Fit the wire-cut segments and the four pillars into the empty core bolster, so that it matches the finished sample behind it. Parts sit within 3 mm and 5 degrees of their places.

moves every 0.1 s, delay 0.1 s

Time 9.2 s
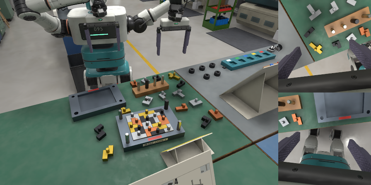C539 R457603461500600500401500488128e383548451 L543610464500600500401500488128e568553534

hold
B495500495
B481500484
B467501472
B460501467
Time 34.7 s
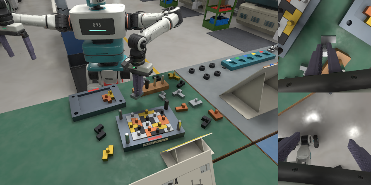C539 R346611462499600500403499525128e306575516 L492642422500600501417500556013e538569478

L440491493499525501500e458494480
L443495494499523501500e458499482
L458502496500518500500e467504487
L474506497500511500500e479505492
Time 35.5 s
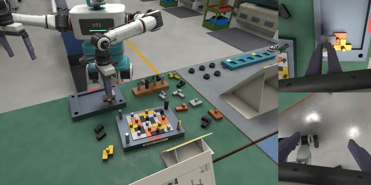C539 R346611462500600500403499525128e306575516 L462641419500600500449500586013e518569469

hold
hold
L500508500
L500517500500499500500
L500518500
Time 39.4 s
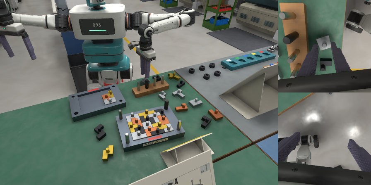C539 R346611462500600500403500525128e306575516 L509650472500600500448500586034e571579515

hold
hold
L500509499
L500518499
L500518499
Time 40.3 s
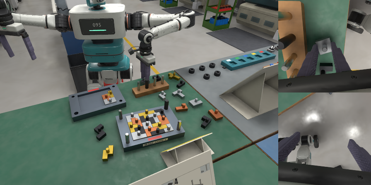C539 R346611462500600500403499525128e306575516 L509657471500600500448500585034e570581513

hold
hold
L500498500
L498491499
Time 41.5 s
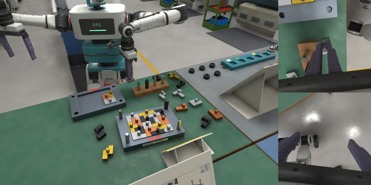C539 R347611462499600500403499525128e306575516 L483642455501600501460500592013e552567490

L451491469499507501500e454491470
L452493469499507501500e452496473
L452495469499507500500e451500476
L453498469499507500500e450503479
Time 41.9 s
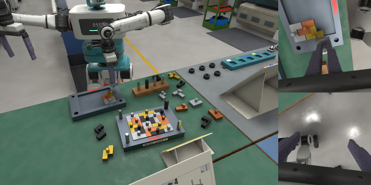C539 R346611462499600500403499525128e306575516 L459638440500600501471499596013e525564473

L457501471499507501500e453506483
L469506479499505501500
L482509486
L493506493499501500500
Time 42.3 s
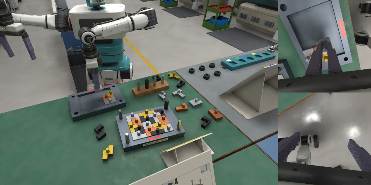C539 R346611462499600500403499525128e306575516 L444640431500600501478500598013e509567468

hold
L500499500
hold
L500501500
L500509499
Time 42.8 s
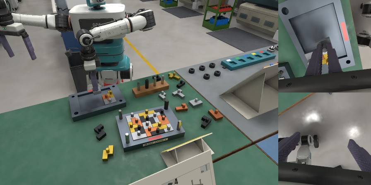C539 R346611462500600500403499525128e306575516 L444641430500600500479500598013e509568468

L500517498
L500517498
L500512500
L500509501
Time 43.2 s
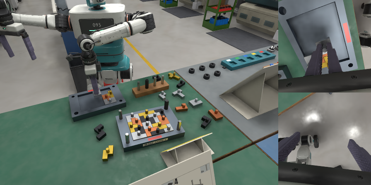C539 R346611462500600500403499525128e306575516 L444647430500600500479500598013e508572467

L500508500
L501509500
L501509500e500501500
L500505500
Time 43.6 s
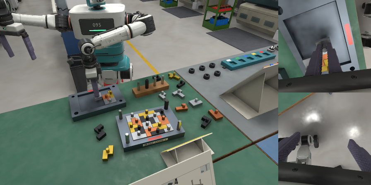C539 R346611462500600500403500525128e306575516 L444652430500600500479500598013e509573466

hold
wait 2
L501500500500500500510
L501500500500500500509
hold
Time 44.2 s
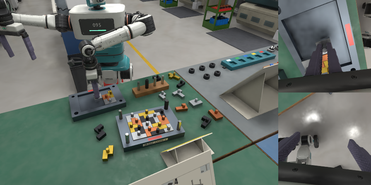C539 R346611462500600500403500525128e306575516 L444653430500600500479500598013e508573466

hold
hold
hold
L500495500
L500485500
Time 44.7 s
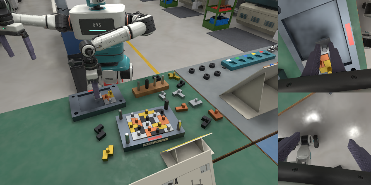C539 R346611462500600500403499525128e306575516 L444653430500600500479500598022e509573466

L506478501500500500512
L516477502
L533480503
L550484504e544490515
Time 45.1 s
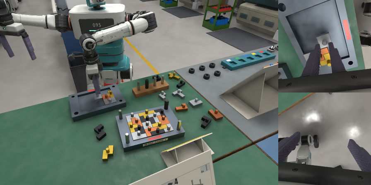C539 R346611462500600500403500525128e306575516 L447644430500600500479500598022e512570468

L561488505e551492520
L564491506e552497524
L564494506e549502526
L564495506e545504528
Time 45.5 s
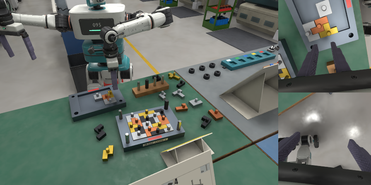C539 R346611462500600500403500525128e306575516 L475638433499600500479500598034e539567479

L564497506e541505530
L564499506e538507532
L565501506e534510532
L564502505e530511532
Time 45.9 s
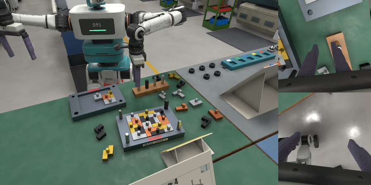C539 R346611462500600500403500525128e306575516 L504637435499600500479500598034e556571493

L561508505e525513529
L555517505e521514526
L539524504
L517527501
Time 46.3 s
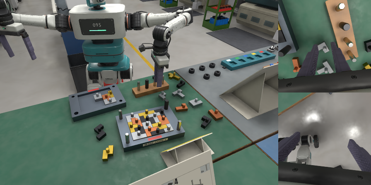C539 R346611462500600500403500525128e306575516 L527641437499600500479500598034e564575503

L503521500
L499510500
hold
hold
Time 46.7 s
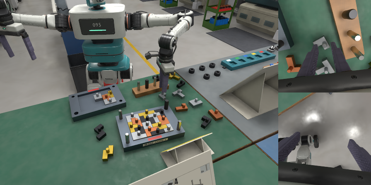C539 R346611462500600500403500525128e306575516 L531650438500600500479500598034e566579504

L500499499
L500504499
L500513499
L500518499500499500500
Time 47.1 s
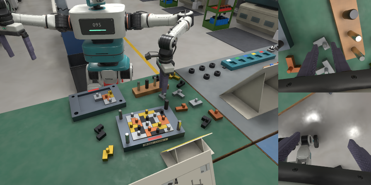C539 R346611462500600500403500525128e306575516 L531651438500600500479500598034e566579504

L500515499
L500509499499500500466
hold
hold
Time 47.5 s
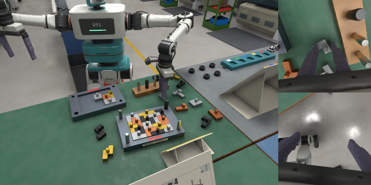C539 R346611462500600500403500525128e306575516 L531657437500600500478500598024e566581504

L500500500
hold
hold
L500495500
L500486500
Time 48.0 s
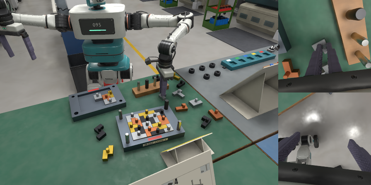C539 R346611462500600500403499525128e306575516 L531657437500600500478500598013e566581504

L500477500
L500472500501500500500e499489502
L500470500e498488501
L499470500e498490500
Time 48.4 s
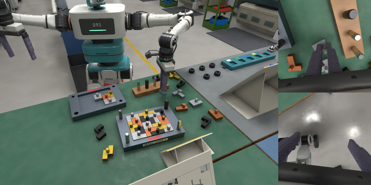C539 R346611462500600500403499525128e306575516 L531645437500600500478500598013e565577504

L498471500e498491500
L496473500e497491499
L485477499500501500500e494490494
L465483499500502500500e488489485
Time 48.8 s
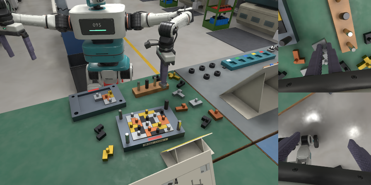C539 R347611462500600500403499525128e306575516 L528634437500600500479500598013e564573503

L450490499500503500500e483488479
L442495498500503500500e478488475
L439497498500503500500e473488472
L438499498500503501500e470489472
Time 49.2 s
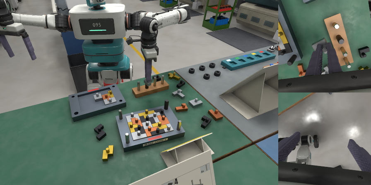C539 R346611462499600500403499525128e306575516 L504631437501600500483500599013e554567492

L438500498500503501500e467490472
L438501498500503501500e464492473
L438502498499503500500e460494474
L438503498499503500500e458496476
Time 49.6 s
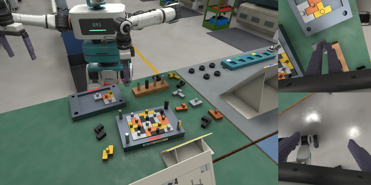C539 R346611462499600500403499525128e306575516 L477631436501600500488500599013e537564480

L439503498500503501500e455497478
L439504498500503501500e453498481
L439506499e450501483
L439507498499502500500e448503487
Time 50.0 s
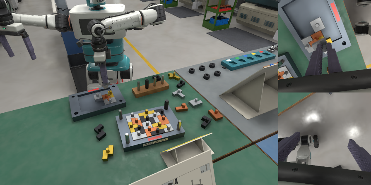C539 R347611462499600500403499525128e306575516 L453633435501600501492499600013e521563472

L441508498499503501500e447506490
L442510498499503501500e448509494
L452511498499503501500e454511496
L467512499e469509499
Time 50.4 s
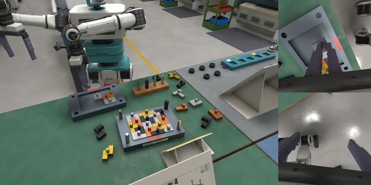C539 R346611462499600500403499525128e306575516 L427637435500600500495500600013e497566468

L483509499
L495505499
L500501499500500500500
hold
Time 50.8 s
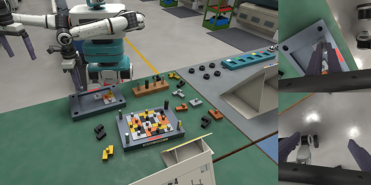C539 R346611462500600500403499525128e306575516 L421641435500600500496500600013e488569467

hold
L500508499
L501517499
L501517499500499500500
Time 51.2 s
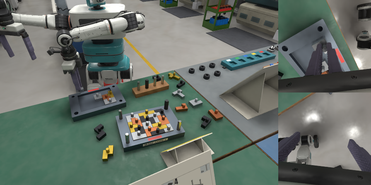C539 R346611462500600500403500525128e306575516 L421645434500600500497500600013e488571467

L500512500
L500509500
L500509500
L500510500
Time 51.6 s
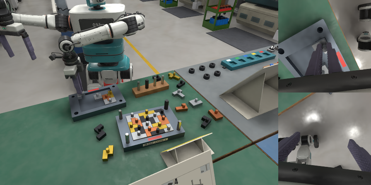C539 R346611462500600500403500525128e306575516 L421650434500600500496500600013e488574466

L499509501
L499505501
hold
hold
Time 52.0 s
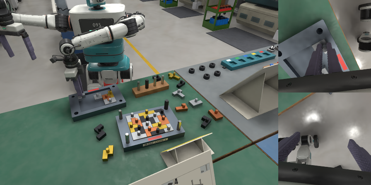C539 R346611462500600500403499525128e306575516 L421652434500600500496500600013e488575466

L500501500500500500510
hold
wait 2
L500495500
L500486500
